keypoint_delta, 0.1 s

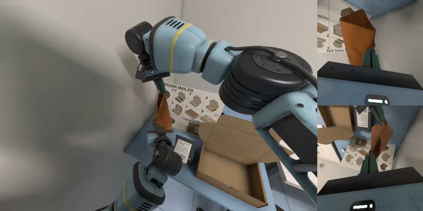R 18 240 398, 34 93 9, -93 33 16, 2. L -7 411 344, -16 34 93, -98 -11 -13, 2. Base. Camera 1359, 0 63 78, 100 0 0

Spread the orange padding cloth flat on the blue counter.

R520514500492495544500492539 L508494512484483500473488500 B500500500
